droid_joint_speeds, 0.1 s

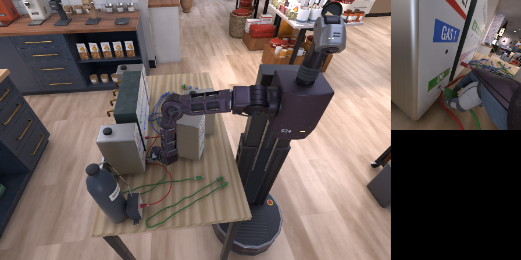R joints -26 86 -51 86 -131 63 23, 37 -628 910, -1 -48 -88, -94 -30 17, 5, tips 16 27 104, 13 52 105, 5 38 53, -8 36 47, -18 35 43. Torso joints 834. Base. Camera 715 -347 1830, -70 -4 -71, -6 100 0

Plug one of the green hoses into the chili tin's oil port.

[0.00, 0.00, 0.00, 0.00, 0.00, 0.00, 0.00, 1.00, 0.000, 0.000, 0.000, 0.000, 0.000, 0.000, 0.000, 0.000, 0.000, 0.000, 0.000, 0.000, 0.000, 0.000, 0.000, 0.000, 0.000, 0.000, 0.00]
